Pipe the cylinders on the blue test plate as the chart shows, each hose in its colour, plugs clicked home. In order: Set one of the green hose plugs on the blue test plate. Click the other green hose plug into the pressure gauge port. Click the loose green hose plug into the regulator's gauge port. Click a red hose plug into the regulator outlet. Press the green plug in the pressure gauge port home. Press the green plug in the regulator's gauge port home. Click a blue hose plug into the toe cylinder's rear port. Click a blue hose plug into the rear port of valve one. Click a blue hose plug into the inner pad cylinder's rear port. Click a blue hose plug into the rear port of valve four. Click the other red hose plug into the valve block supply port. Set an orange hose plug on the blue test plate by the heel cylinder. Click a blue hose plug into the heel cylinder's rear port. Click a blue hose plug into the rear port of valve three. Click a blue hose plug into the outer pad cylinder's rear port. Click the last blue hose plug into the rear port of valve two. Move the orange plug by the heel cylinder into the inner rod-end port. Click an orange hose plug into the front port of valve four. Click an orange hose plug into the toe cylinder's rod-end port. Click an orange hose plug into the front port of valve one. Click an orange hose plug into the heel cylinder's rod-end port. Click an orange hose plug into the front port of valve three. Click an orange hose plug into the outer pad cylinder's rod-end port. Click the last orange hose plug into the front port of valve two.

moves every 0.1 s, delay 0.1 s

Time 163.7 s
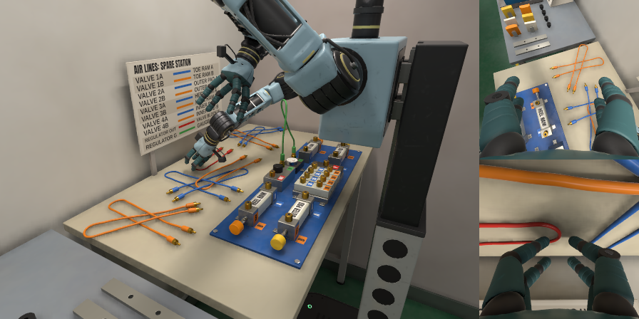C524 R459617508447579531450500414027t518479631i519522631m481521631r481479631e550548528 L490546434450577459436500577111t519566631i519434631m481434631r481566631e497477389

R506485497e503499506
R509474495e504495510
R512463494
R512460494
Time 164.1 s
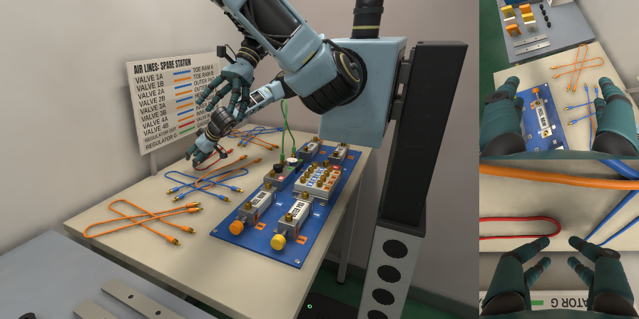C524 R460612507447579531450500414027t518479631i519522631m481521631r481479631e551548530 L490546434450577459436500577111t519566631i519434631m481434631r481566631e497477389

R511466495
R508476496
hold
hold
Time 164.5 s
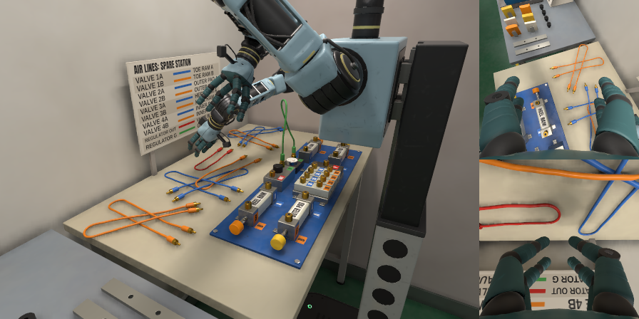C524 R463601506446579531450500414027t518479631i519522631m481521631r481479631e552543534 L490546434450577459436500577111t519566631i519434631m481434631r481566631e497477389

hold
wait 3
R501497499
R501493499
R501482500
